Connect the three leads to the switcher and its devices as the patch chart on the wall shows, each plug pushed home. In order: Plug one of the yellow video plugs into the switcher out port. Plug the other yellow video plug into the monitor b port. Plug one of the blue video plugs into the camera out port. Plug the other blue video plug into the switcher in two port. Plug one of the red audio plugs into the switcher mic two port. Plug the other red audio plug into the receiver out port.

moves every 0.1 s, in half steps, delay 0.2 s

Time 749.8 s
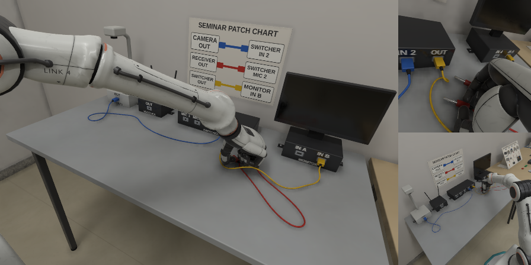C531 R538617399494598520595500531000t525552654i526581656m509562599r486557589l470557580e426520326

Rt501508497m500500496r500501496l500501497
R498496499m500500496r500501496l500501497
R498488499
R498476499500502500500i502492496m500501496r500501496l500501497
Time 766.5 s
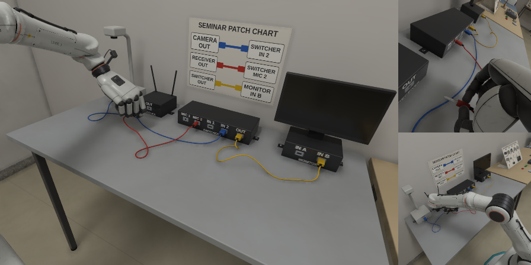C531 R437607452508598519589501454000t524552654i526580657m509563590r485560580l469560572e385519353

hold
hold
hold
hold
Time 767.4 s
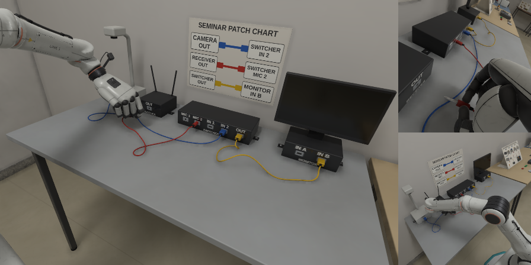C531 R437608453510597520588500453000t524552654i526580657m509563590r485560580l469560572e385519353

R515508527501508502500
R532514555501514504500
R536516563501512504500
R529508550502504501500
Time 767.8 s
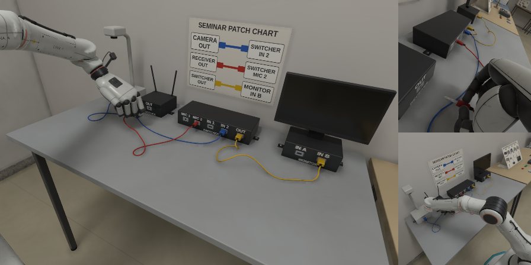C531 R441610461510598519585502448000t524552654i526580657m509563590r485560580l469560572e387525360

R520500531
R511498518
R509496513
R507496512
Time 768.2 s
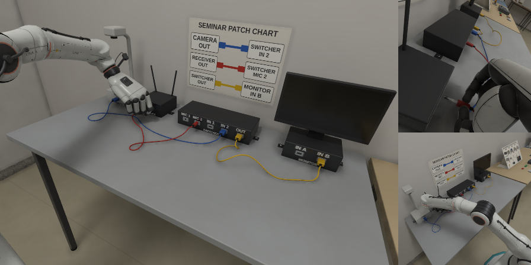C531 R444611468510598519585502447000t524552654i526580657m509563590r485560580l469560572e390533368

R506498508
hold
R501496498
hold
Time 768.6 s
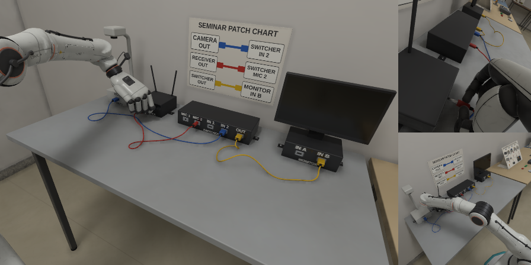C531 R445611470510598519585502447000t524552654i526580657m509563590r485560580l469560572e390535369

hold
hold
R500496500t503513494i503487493l501499501
R501496504t504518491i504483490m500501500
R505496510t503518491
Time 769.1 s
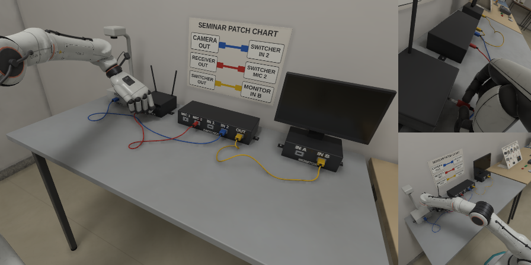C531 R445611470510598520585502447000t525552654i526580657m509563590r485560580l469560572e390535369

R508498517t502519491i500481489
R509494526i493479486r500501499l500500499
R509494526t504518491
R513498520i502480488m500500499
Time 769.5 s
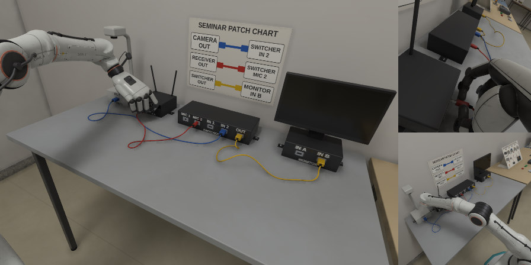C531 R446611472510598520584502447000t523554654i530580657m509564590r485561580l469559573e391539373

R513498520t505517490
R511500520
R506498514
R503498509
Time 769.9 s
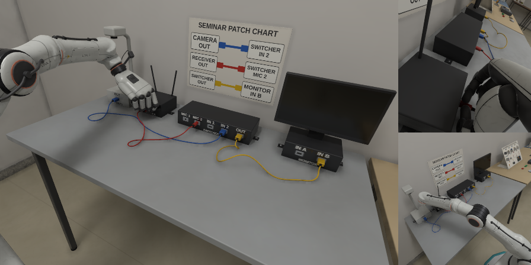C531 R448610476510598520585502447000t521554654i527580657m509564589r486561579l468559572e392544376

hold
hold
R501498498t506514493i503484491
R497498489t506511495i502486493
